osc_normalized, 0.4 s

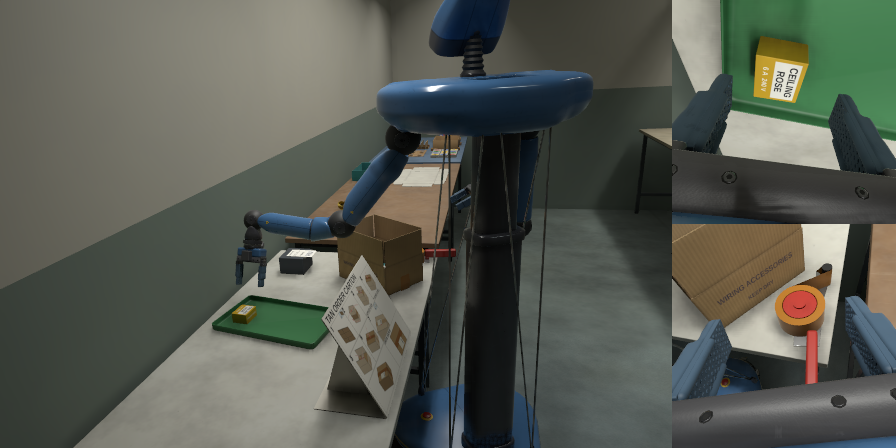R 411 -137 260, 18 87 -45, 98 -19 2, 94. L 242 749 121, -28 20 -94, -58 -82 0, 80. Base. Camera -1455 800 850, 93 -21 -30, -24 -97 -7

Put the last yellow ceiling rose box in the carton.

[0.000, 0.000, 0.000, 0.000, 0.000, 0.000, -1.00, -0.148, 0.117, -0.130, -0.012, -0.007, 0.000, -0.70, 0.000, 0.000, 0.000]
